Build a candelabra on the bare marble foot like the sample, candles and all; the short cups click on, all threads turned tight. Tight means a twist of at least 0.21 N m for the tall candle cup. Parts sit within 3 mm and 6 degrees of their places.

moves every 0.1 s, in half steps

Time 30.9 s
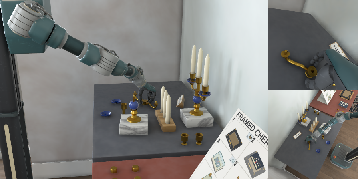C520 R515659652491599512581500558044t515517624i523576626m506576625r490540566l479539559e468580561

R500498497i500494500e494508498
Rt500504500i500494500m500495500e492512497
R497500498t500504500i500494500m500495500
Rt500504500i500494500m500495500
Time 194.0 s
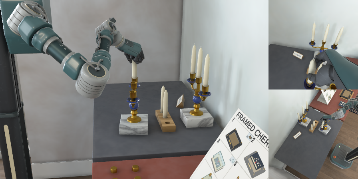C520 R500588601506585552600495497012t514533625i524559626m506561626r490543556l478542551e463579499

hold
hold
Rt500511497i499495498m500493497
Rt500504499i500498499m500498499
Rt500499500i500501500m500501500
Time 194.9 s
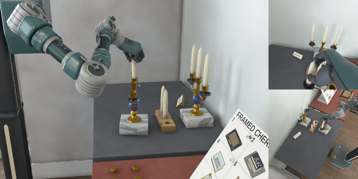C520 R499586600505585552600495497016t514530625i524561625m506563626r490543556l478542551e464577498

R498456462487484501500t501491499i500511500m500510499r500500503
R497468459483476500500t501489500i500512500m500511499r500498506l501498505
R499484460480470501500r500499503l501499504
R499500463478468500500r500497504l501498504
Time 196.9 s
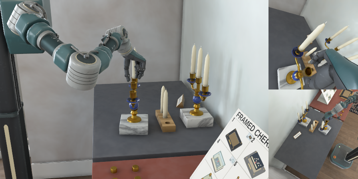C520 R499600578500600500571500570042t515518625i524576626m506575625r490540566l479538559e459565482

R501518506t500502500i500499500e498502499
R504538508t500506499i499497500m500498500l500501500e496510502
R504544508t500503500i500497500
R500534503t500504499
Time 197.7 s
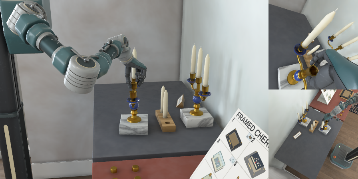C520 R500609579500600500571500570033t515523624i524571625m506571625r490540566l479539559e458568483

hold
hold
Rt500506500i500494500m500495500
R496498502
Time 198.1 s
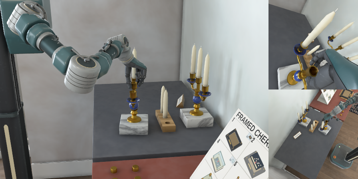C520 R500609579500600500571500570031t515523625i524569626m506569625r490540566l478539559e458568483

R496498502500502500500t500506500i500494500m500495500
Rt500500499i500494500m500495500
Ri500499500m500495500
Rt501509498i499496499m500498499
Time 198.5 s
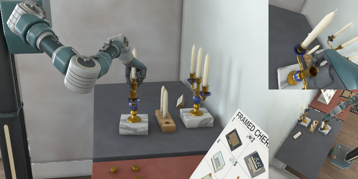C520 R500609579500600500572500569027t515523624i524565626m506565626r490540566l478539559e458568483

R498500503500502500500t502521495i498492497m500495497r500500497l501500498
R497500500500506500500t503531491i498488496m500490495
R499498502501522498500t503531489i498486495m500488495r500500497l501500497
R500498503500542497500t503527492i498488496m500489496r500500497
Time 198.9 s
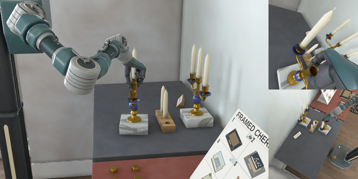C520 R500609579500600500576500564023t514526624i524564625m507565625r490540563l479539557e458569483

R500498503500554497500t503522493i498490496m499491496r500500497l501500498
R500498503498554499500t505525492i498489496m499489495r500500497l500500498
R502498501500536500500t508528490i498489496m499487494r500500497l500500498
R502498501500516500500t510530490i498488497l500500498
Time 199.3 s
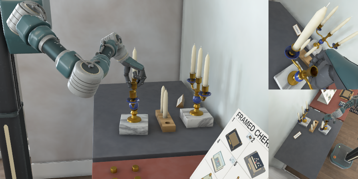C520 R500609579499600500593500536022t509527624i524562625m506565625r491540559l479539554e460574489

Rt512530490m499487495r500501497l500501498
Rl500501498
R500498500498504499500
R500498500498516499500t514530490i497489496r499501499l500501499
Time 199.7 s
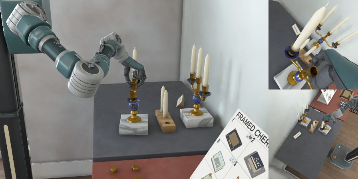C520 R500609579500600500594500534022t509527624i524562625m506565625r491541557l479540552e460575490

R501498498500528497500e507506517
R501498498500524497500
R501498498498512499500t515530489r500502499l500501499
hold
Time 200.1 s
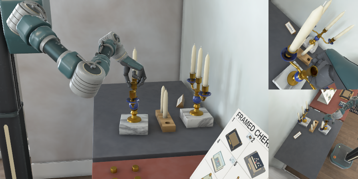C520 R500609579500600500597500522022t510527624i524563625m506565625r490542556l478542551e461576492

hold
Rt511523493i498490497m500490496
Rt503508499i499496499m500497499
Rt499499500i500501500m500501500r500499500
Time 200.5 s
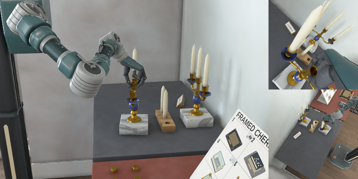C520 R500609579500600500598500522023t510526625i525563625m506566625r490543556l478542551e461576492

R500496500t499499500m500501500
R499480502t500499500i500502500m500502500
R500462503500500500500t500499500i500502500m500503500
R509444501504498501500t501496499i499506499m500506500r500500502l500499501
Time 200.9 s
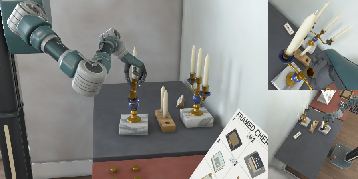C520 R501604579500600500598500522029t510523625i525566626m506568625r490542556l478542551e462575493

R524438500509496504500t503494499i499508500m500507500r500500504l500498504
R554452499517492504500t504496500m500504500r500499503l501497504
R582474499523490506500t503499500m500502500r500499506l501499505
R597494497530486509500t502501500
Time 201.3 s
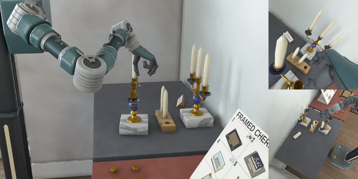C520 R513595579496599513596500527039t514519624i524573626m506574625r490541562l479539556e463570490

R600508497534484511500r500499504l500500502
R596526496534484511500r500499503l500500502e495504497
R587540498534486511500r500500502
R578560501535486512500r500500502l500500502
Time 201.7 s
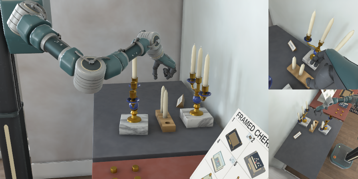C520 R531599579486594532593501537039t514519624i524573626m506574625r490540565l478539558e463571490

R570576505534484514500
R552588512528486512500
R532588520523490509500l501500501
R510574524515494506500
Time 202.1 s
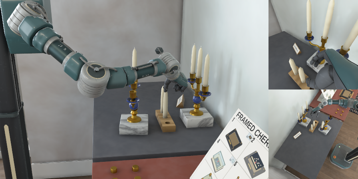C520 R543617582473582550588500547039t514519624i524573626m506574625r490540566l479539560e464578500

R497550522508496503500
R492524514
hold
hold
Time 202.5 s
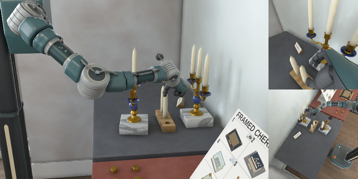C520 R542622584472581552588500548039t514519624i524573626m506574625r490540566l479539560e464582504

hold
R492522514
R488542528
R486552534
